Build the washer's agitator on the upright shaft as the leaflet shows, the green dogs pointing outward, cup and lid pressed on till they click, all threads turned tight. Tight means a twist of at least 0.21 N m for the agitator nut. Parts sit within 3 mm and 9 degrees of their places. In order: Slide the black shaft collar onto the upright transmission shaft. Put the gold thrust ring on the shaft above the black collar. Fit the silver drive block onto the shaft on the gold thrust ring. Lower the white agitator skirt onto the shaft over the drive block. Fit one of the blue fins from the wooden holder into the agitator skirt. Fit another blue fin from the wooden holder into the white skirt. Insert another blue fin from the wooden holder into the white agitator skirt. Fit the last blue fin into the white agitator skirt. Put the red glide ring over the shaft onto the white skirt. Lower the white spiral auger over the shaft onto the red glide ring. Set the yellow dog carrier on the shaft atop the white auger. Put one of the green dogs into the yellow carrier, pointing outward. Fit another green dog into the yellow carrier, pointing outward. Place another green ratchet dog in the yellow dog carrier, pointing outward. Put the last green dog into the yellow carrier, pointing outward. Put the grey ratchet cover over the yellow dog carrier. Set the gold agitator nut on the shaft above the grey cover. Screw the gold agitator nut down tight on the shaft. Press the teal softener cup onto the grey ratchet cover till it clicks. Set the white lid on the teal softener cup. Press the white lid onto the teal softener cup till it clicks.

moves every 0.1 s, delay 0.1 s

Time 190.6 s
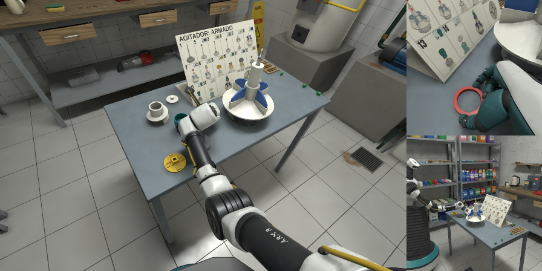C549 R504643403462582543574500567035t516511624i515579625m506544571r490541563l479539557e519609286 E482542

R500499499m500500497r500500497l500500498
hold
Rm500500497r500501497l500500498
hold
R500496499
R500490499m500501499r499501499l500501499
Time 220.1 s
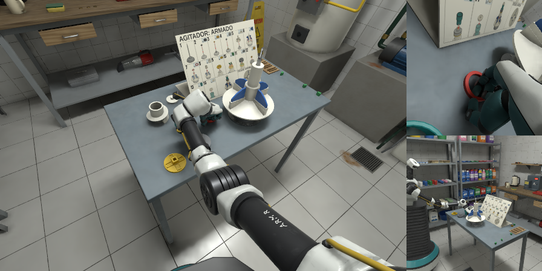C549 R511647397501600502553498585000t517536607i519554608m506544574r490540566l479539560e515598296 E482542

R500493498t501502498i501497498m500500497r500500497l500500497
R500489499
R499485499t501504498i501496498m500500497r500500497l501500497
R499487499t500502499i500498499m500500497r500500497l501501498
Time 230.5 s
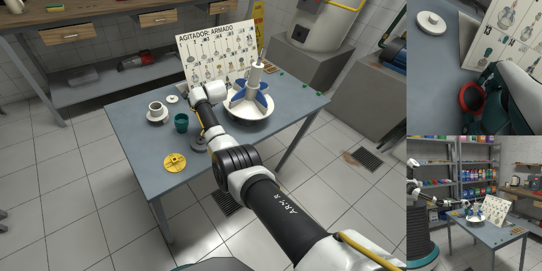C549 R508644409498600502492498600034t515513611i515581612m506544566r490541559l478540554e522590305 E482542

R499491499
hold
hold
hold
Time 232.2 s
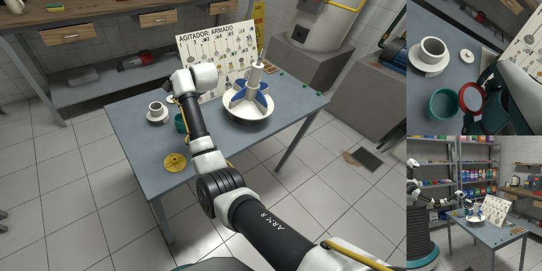C549 R490620390498600501466499594034t515513611i515581612m506544566r490541559l478540554e513600293 E482542

R489514487
R496511495
R498506497500499500500
hold
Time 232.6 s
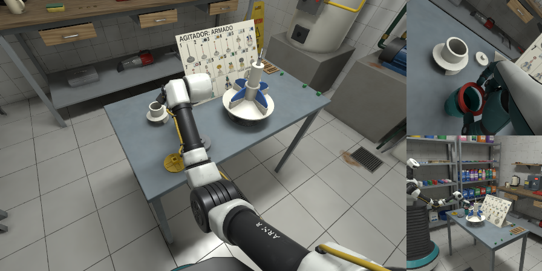C549 R485626384498600501459499591034t515513611i515581612m506544566r490541559l478540554e510603289 E482542

hold
hold
R500501500501501501500
R500504501
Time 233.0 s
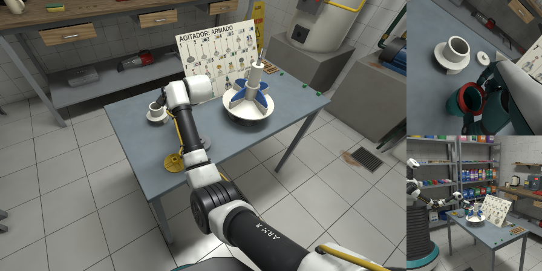C549 R485626384498600501459498591034t515513611i515581612m506544566r490541559l478540554e510603288 E482542

R500505500
R499504499t501504500r500501500
hold
hold
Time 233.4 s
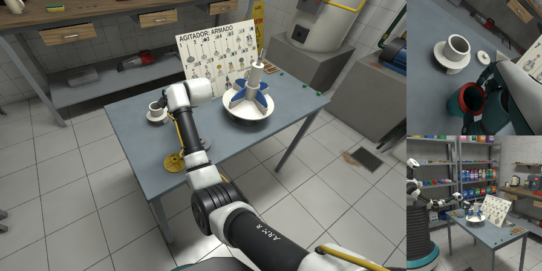C549 R485628384497600502460497591034t515513611i515581612m506544566r490542559l478540554e511604288 E482542

hold
Rt500503500i500497500
Rt500501500i500499500
Rt500499502i500501502
Rt500497504i500503505
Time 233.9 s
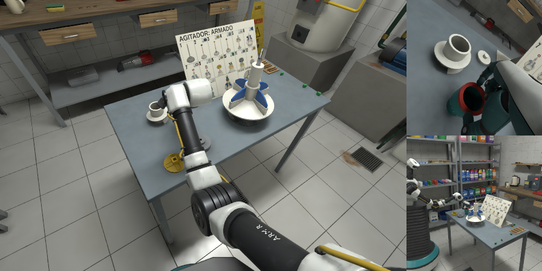C549 R485628384497600502460497591035t516513611i515582613m506544566r490542559l478540554e511604287 E482542

Rt500495508i500505508
Rt500491511i500509511m500500504r500499503l500500502
Rt499493509m500500506r500498503l500500503
Rt500495504m500500506r500498504
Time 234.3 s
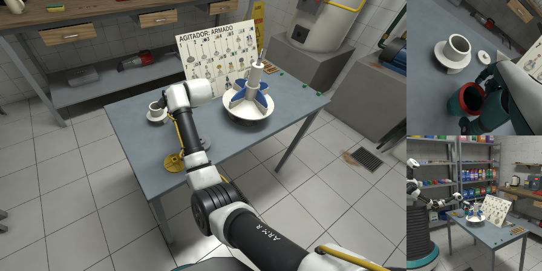C549 R485628384497600502460497591048t516504622i514591624m506544568r490541561l478540555e511604287 E482542

Rt502499501m500500504r500499503
Rt502499500l500500502
Rt499499500r500500502
R500497499m500500501
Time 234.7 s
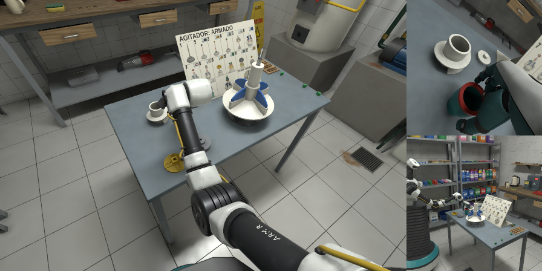C549 R485628384497600502460497591051t517502624i515592626m506544573r490540564l478540558e511604287 E482542

R500495499l501499502
R500490499
R499486499
R499482499
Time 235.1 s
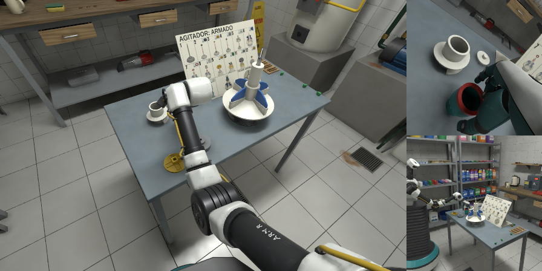C549 R485627384498600502460497591051t515501624i515592626m506544574r490540566l479539560e511604288 E482542

R499482499
R499487499
R499493499
hold
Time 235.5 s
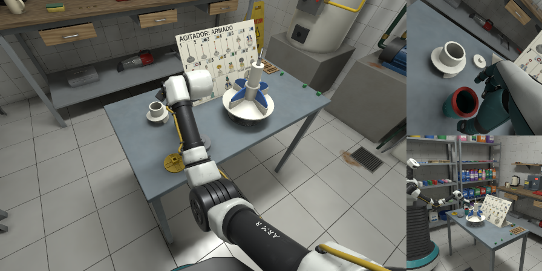C549 R485621384497600502460497591051t515501624i515592626m506544574r490540566l479539560e510602289 E482542

hold
Ri500501500
Rt500497500i500504499
Rt500492500i500509499
Rt500489499i500511498
Rt500490498i501509498
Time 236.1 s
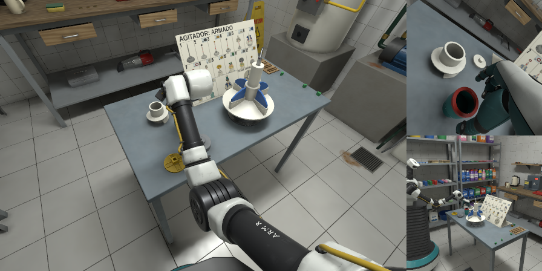C549 R485621384497600502460497591061t515496624i515599625m506544574r490540566l479539560e510602289 E482542

Rt500494499
hold
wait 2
R500498499500501501500t500503501i500498501
R501498499499504506500t500517501i499482502
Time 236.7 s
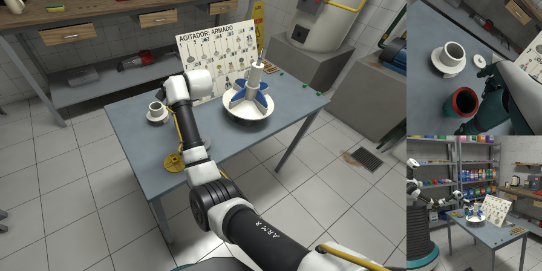C549 R485621384497600502460497591072t515488623i516606623m506544574r490540566l479539560e510602289 E482542

R502498499497507511500t500516501
R504498500496509515500t500512500
R504498500495510516500t500510500i501490500m500500499r500501500l500500499
R503498500495511517500t500501500i501500500m500500501l500499500
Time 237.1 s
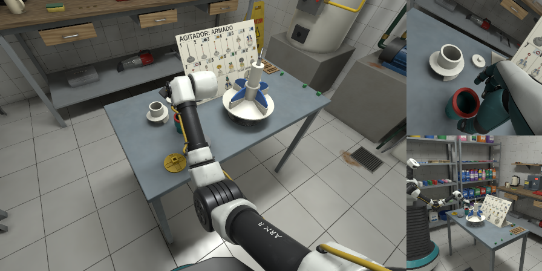C549 R485621384486599499467496594047t515504624i515588625m506544574r490540566l479539560e513604289 E482542

R503499499495511517500i500502500m500500501
R503499499496510517500
R504498499496510516500t500499500
R503498499495510516500m500500499l500501500
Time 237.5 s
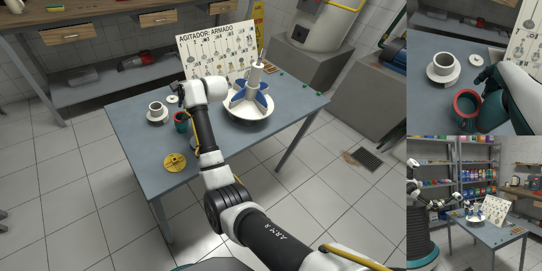C549 R485621384464593497481496598045t515505624i515588625m506544575r490540566l479538560e519607288 E482542

R503499499495510516500
R502503499496508513500
R501507499498506508500
R500510499499503504500
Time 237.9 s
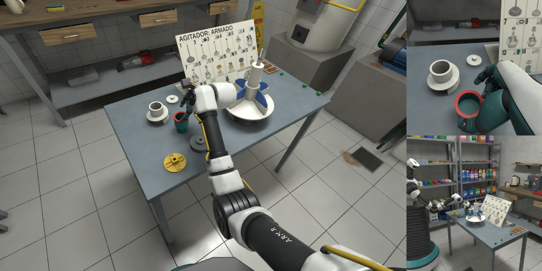C549 R486621384446584497494499600046t515505624i515588625m506544574r490541566l479539560e524610287 E482542

R499512498
R500509499
hold
hold
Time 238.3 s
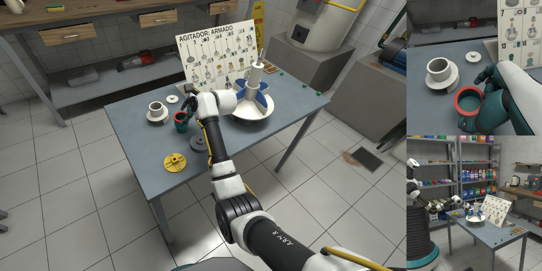C549 R486626384443582498497500600046t515505624i515588625m506544574r490541566l479539560e525612285 E482542

hold
R499498498501500500500t500505500i500494500
R499498498502500500500t500512500i500488500
Ri500488500
Rt500509500i500495500
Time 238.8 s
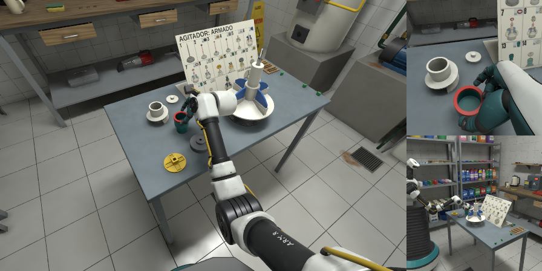C549 R486626384443582499497499600038t515510625i515582626m506544574r490541566l479539560e525612284 E482542

Rt500501500l500500499
Rt500505499i501493499m500500497r500500497l500500497
Ri501492499l501500497
Rt500508499i501492499m500500497r500500497
Rm500500497r500500497l501501498
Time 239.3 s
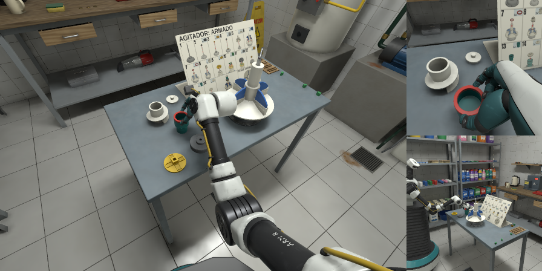C549 R486626384443582499497499600035t515511624i515580625m506544572r490541563l479539557e525613284 E482542

R499497499m500500497l500500498
R499495499m500500497r499500497l500500498
R499490499t501508500m500500497r499500497l500500498
R500485499
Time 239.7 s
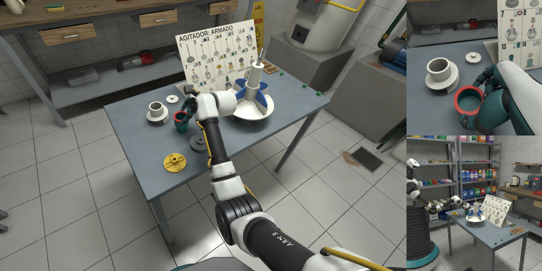C549 R486625384443582499497499600035t515511624i515580625m506544568r490540560l479540555e525612284 E482542

R500485499m500501498r500501498l500501498
hold
R499496499
hold
